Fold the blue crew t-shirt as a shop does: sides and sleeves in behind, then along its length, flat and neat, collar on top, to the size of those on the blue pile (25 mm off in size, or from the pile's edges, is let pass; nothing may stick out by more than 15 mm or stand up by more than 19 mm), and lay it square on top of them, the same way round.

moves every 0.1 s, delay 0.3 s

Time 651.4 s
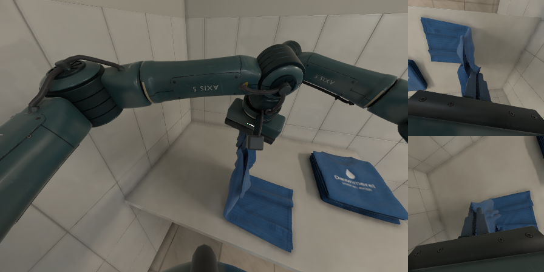C536 R550565379499591541587521455004e597531300 L524565330495594534414479546004e452521309 E500536

R500489501501501500500 L499490500
R500489501501501501500 L498489500501501500500
R499489500 L498489501501501501500
R499489500500501501500 L498489502500501501500
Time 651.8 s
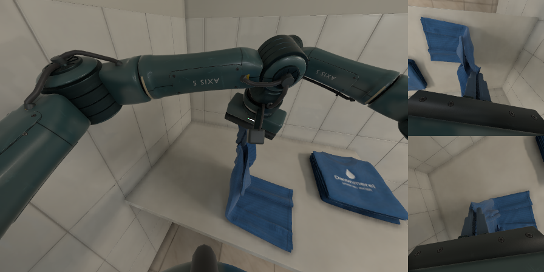C536 R550561379499591541587521455004e596529300 L523561330495594534414478546004e452519308 E500536

R499488500501502501500 L498489501500501501500
R500488500 L497488502501502501500e498490497
R500489500501502500500 L497488502e497486495
R499489500500502501500 L496489501500502501500e496486495
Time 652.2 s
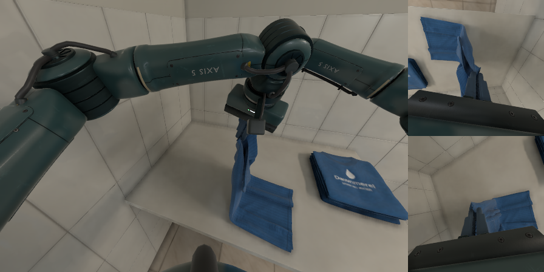C536 R549556379499591541585523453004e595527300 L522556331494594535415477547004e452517307 E500536

R499489500500502501500 L496490502500502501500
R500490499501503501500 L496490502501502501500
R500491499501503501500 L496491502501503501500
R500492499501503502500 L495491502501503501500
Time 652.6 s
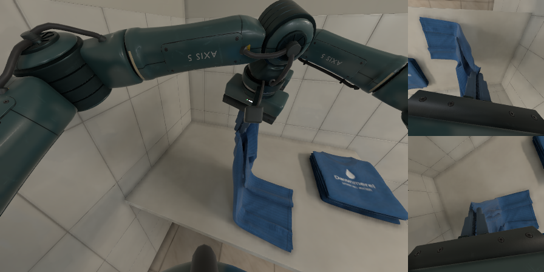C536 R549551379499591542584524451004e594525301 L521551331494593536416476549004e450512305 E500536

R500492499501504502500 L494492503501503502500
R501493499501504501500 L493493503501504502500
R501493497501505501500 L492493504500506502500
R501493496501507502500 L491493504500508502500
